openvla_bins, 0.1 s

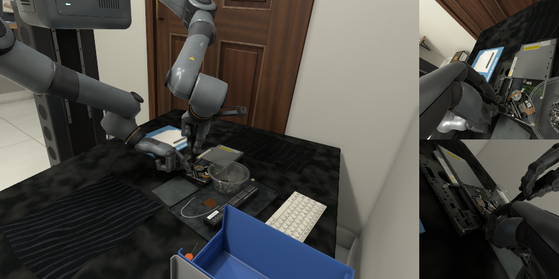R -127 110 783, 19 94 28, 98 -15 -16, 0, tips 35 77 94, 29 110 121, 6 40 65, -13 37 60. L -42 20 733, -15 88 46, 27 48 -83, 7, tips 17 -34 123, 24 -57 124, 6 -59 124, -14 -43 56. Base. Camera 960, 7 -90 -44

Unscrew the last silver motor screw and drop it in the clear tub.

128 128 128 128 128 128 0 128 128 128 128 129 128 128 128 128 128 128 128 128 127 127 128 128 128 0 128 128 128 128 128 128 128 128 128 128 128 128 128 128 128
